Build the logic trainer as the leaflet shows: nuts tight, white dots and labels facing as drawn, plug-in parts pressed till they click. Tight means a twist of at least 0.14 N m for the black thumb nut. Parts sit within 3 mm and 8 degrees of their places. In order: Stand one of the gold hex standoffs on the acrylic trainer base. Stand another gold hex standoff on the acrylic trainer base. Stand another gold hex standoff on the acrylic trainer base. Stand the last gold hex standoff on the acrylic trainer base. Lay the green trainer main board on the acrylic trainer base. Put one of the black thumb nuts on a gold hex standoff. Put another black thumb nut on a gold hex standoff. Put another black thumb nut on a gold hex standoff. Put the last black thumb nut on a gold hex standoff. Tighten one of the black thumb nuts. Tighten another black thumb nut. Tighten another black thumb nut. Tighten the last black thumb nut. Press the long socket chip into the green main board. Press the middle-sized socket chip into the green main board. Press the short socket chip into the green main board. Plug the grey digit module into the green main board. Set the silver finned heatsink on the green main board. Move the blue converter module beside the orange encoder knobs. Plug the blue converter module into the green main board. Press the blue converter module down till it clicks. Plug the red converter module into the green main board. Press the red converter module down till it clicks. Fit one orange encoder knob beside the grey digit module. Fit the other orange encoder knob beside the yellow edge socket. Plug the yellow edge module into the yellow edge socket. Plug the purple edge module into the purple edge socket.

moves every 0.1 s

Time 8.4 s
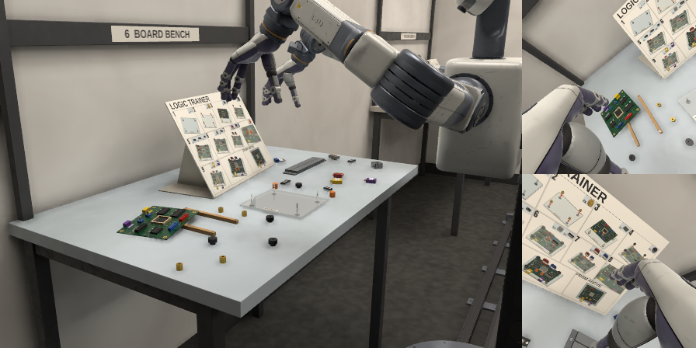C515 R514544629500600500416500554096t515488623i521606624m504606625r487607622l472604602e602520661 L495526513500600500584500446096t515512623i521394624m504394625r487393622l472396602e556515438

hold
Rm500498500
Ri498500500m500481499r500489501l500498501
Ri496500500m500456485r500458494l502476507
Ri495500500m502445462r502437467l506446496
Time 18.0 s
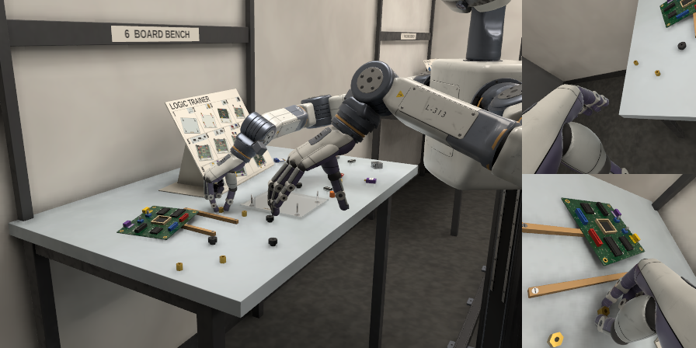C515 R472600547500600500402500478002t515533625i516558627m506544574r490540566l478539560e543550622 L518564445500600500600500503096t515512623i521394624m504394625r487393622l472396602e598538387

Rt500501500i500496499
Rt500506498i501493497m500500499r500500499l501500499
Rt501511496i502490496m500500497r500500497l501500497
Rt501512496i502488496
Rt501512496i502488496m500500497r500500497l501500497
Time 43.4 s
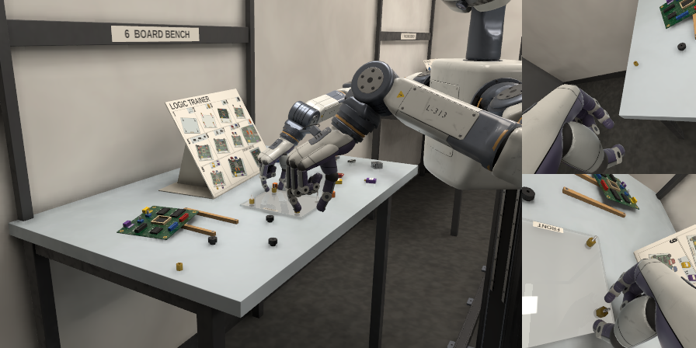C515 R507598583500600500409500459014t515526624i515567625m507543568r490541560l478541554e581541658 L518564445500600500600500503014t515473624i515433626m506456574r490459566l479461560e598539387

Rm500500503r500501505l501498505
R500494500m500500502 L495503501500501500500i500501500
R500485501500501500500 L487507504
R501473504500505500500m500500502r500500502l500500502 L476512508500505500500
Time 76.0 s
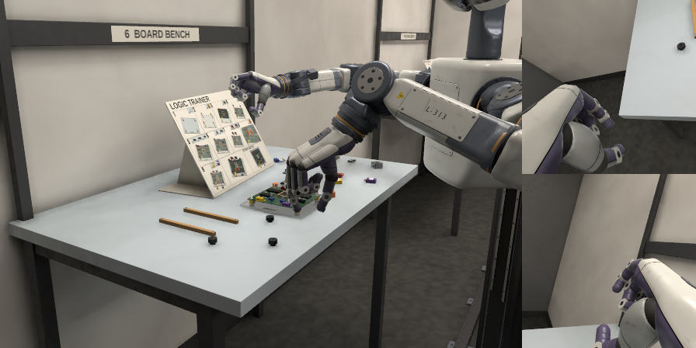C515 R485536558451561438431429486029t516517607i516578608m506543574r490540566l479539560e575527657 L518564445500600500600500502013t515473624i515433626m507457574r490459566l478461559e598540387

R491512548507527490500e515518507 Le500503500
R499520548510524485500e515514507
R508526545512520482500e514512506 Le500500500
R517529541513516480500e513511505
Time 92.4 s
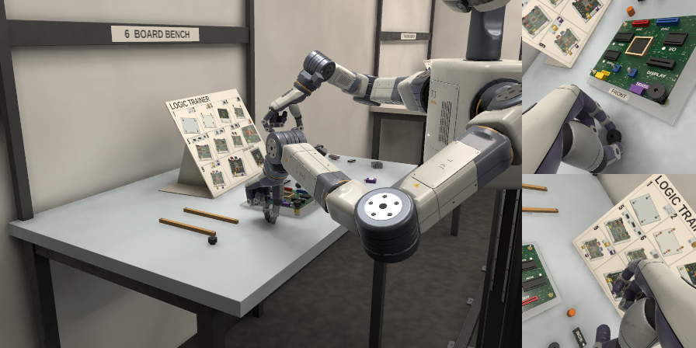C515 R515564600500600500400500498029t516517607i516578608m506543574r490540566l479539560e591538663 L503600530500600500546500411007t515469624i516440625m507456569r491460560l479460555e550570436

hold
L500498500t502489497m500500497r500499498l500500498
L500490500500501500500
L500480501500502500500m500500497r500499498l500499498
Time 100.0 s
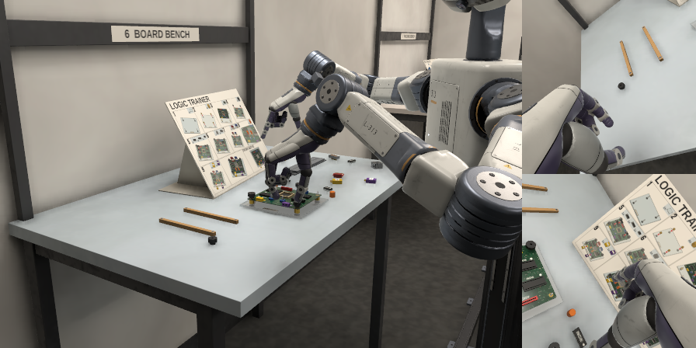C515 R515564600500600500400500498071t515488623i515606624m506543574r490540566l479539560e591538663 L511569475500600500595500468017t515475624i515431626m506457574r490460566l479461560e574551399

L511490449500480500500
L512490448500481499500
L511491450499482499500
L509492458499486500500
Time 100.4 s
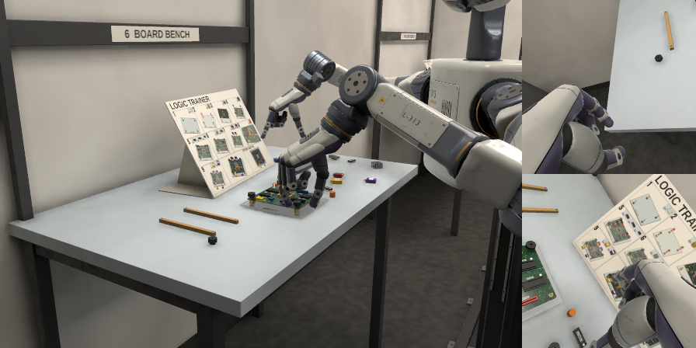C515 R515564600500600500400500497071t515488623i515606624m506543574r490540566l479539560e591538663 L516565454500600500600500495017t515475624i515431626m506457574r490460566l479461560e590544390

L507494469500492500500
L504497482
L501499493500499500500
L500500500
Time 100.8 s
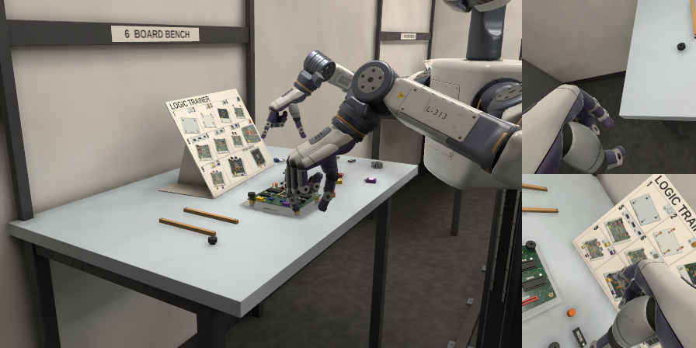C515 R515564600500600500400500498071t515488623i515606624m506543574r490540566l479539560e591538663 L518564445500600500600500502017t515475624i515431626m506457574r490460566l479461560e598540387

hold
hold
R500498500 L500498500e500496500
R500492500e500492500 L500492500e499490500
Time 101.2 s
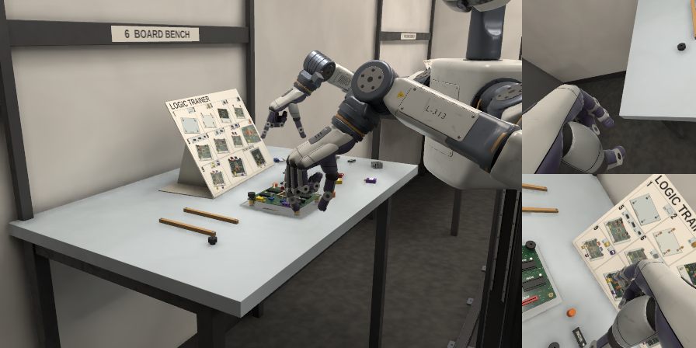C515 R515563600500600500400500498071t515488623i515606624m506543574r490540566l479539560e591538663 L518563445500600500600500502017t515475624i515431626m506457574r490460566l479461560e597540387

R500484500e499486500 L500484500e499484501
R500476500e499480500 L500476500e498479501
R500472500e498477499 L500472500e498477501
R500475500e499477500 L500475500e499476500
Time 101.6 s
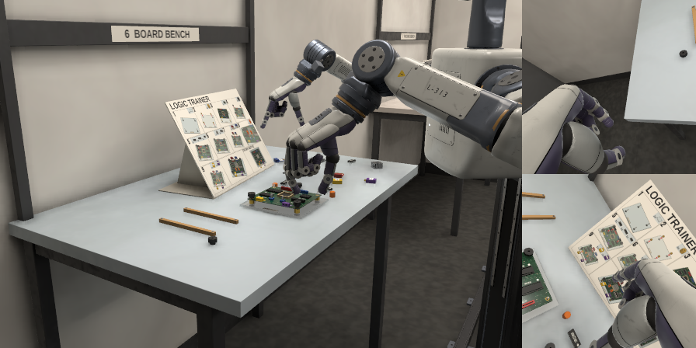C515 R515555600500600500400500498071t515488623i515606624m506543574r490540566l479539560e590531662 L518554445500600500600500502017t515475624i515431626m506457574r490460566l479461560e597532387

R500479500e500480500 L500479500e499480500
R500483500e500483500 L500483500e500483500
R500484500e500483500 L500484500e500484501
R500485500e501481500 L500485500e501481500
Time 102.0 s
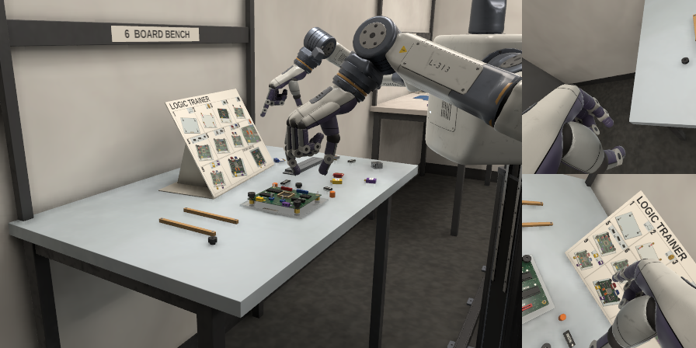C515 R515547600500600500400500498071t515488623i515606624m506543574r490540566l479539560e590523662 L518547445500600500600500502017t515475624i515431626m506457574r490460566l479461560e597524387

R500488500e502482501 L500488500e502481500
hold
hold
hold
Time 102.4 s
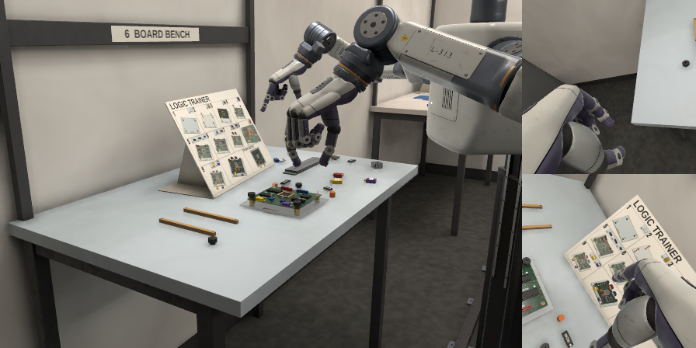C515 R515544600500600500400500497071t515488623i515606624m506543574r490540566l479539560e591518663 L518544445500600500600500502017t515475624i515431626m506457574r490460566l479461560e597520387

hold
hold
R503508500t500508501i500496501 L500500500
R507519500500498500500t500515502i500489502
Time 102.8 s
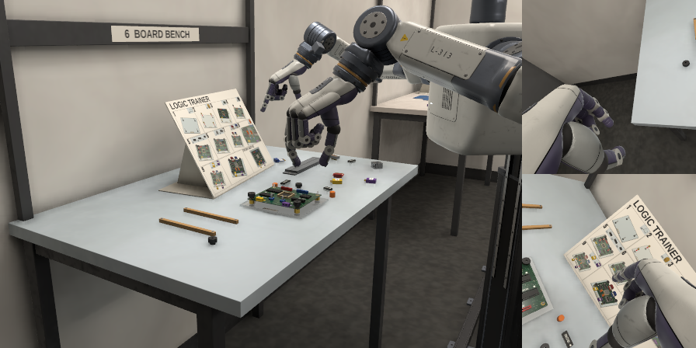C515 R515545600500600500400500498069t515489623i515604624m506543574r490540566l479539560e591518663 L518544445500600500600500502017t515475624i515431626m506457574r490460566l479461560e597520387

R511532501500494500500t500514501i500488501
R514540501500490500500i500487500
R516546501500486500500t500505500i500489500
R516548500500484500500t500500498i500488500
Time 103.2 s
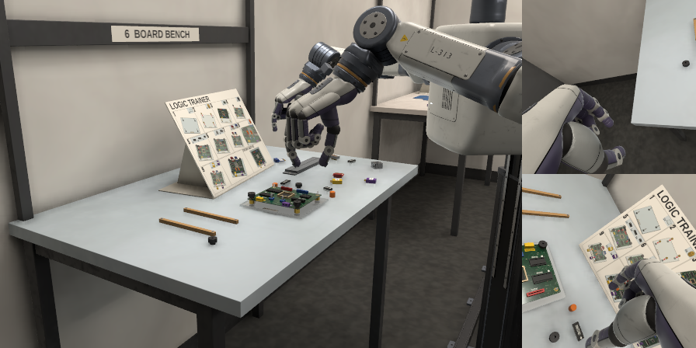C515 R520560600500600500401501485045t515505626i515588625m506543574r490540566l479539560e601516665 L518544445500600500600500502017t515475624i515431626m506457574r490460566l479461560e597520387

R516549501500484501500t500501498i500488500
R516548501499484501500t500509499i500488500
R516547501499485500500t500511500i500494500
R514543501500487500500t500512500i500495500
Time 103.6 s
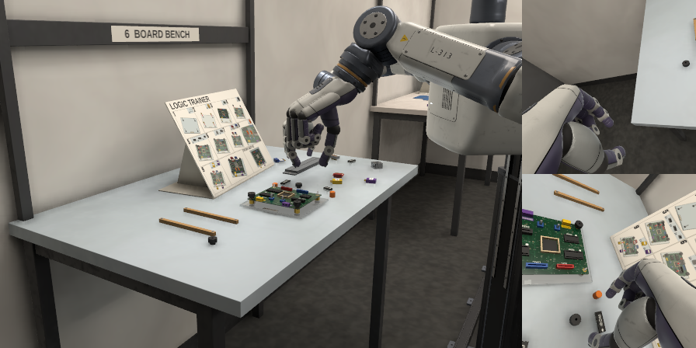C515 R527580601500600500407500463031t515512624i515574625m506543574r490540566l479539560e608514666 L518544445500600500600500502017t515475624i515431626m506457574r490460566l479461560e597520387

R510535501500491500500t500511500i500496500
R506526500500495500500t500499500i500497500
R503514500t500505499i500490498m500500498r500500498l500500499
Rt500501500i500499500m500501500r500500499l500499500
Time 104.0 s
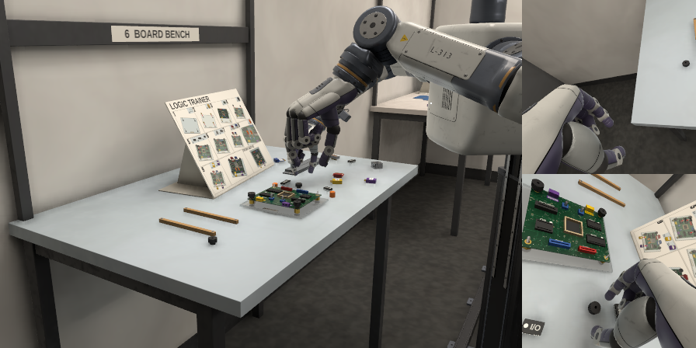C515 R530591601500600500411500455023t515518624i515569625m506543574r490540566l479539559e608515666 L518544445500600500600500502017t515475624i515431626m506457574r490460566l479461560e597520387

R500500500t500509499i500494499m500500499r500500499l500500499
Rt500503501i500504501m500500501r500500501l500500501
Rt500504500i500498500l500501500
R498502499t500499500i500504500l500500501
